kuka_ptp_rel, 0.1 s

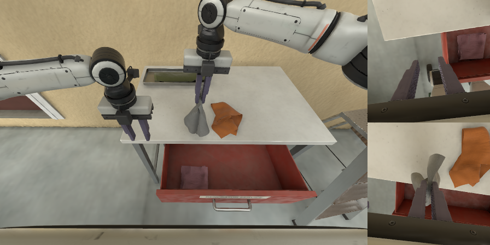R joints 96 17 -91 75 97 -90 59, 525 -58 980, 0 4 -100, -1 -100 -4, 11. L joints 90 41 -93 113 89 -87 71, 409 152 912, -1 0 -100, 0 -100 0, 41. Torso joints 366. Base. Head 0 52. Camera 145 0 1328, 62 0 -79, 0 -100 0

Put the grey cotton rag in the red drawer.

R: PTP_REL {A1 -0.02, A2 1.76, A3 0.20, A4 3.37, A5 -0.03, A6 0.04, A7 1.62}
R: GRIP(5.8)
L: PTP_REL {A1 0.01, A2 -0.06, A3 0.00, A4 -0.01, A5 0.00, A6 -0.03, A7 0.05}
